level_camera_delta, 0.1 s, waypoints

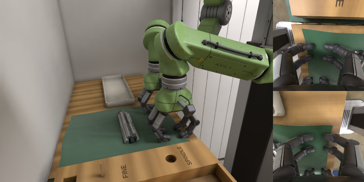R 59 316 542, 0 100 0, 98 0 22, 21, tips 18 -19 130, 18 19 130, -18 19 130, -18 -18 130. L 84 316 404, 0 100 0, -98 0 -22, 22, tips 18 19 131, 18 -19 130, -18 -19 130, -18 19 130. Base. Camera 314, -2 40 92, 100 5 0

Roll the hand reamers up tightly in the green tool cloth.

R500502500500500500501t500500500i500500500m500500500r500499500 L500502500500501500501t500501500i500499500m500499500r500501500 B500499500
